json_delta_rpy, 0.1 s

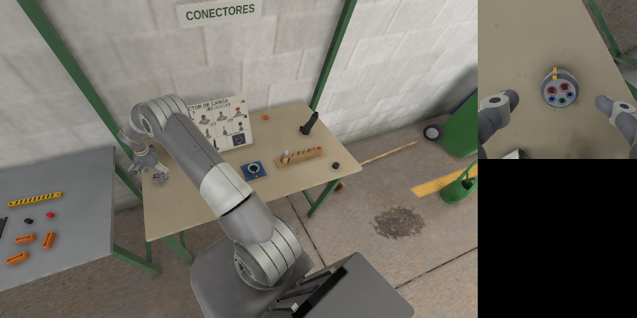R 709 151 80, 0 0 -100, 79 61 0, 91, tips 0 -59 176, 30 125 157, 0 56 178, -30 125 157. Base. Camera 2 115 943, 50 -34 -80, -57 -82 0

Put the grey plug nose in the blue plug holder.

{"arm": {"position": {"x": 0.0, "y": 0.3, "z": -5.4}}}
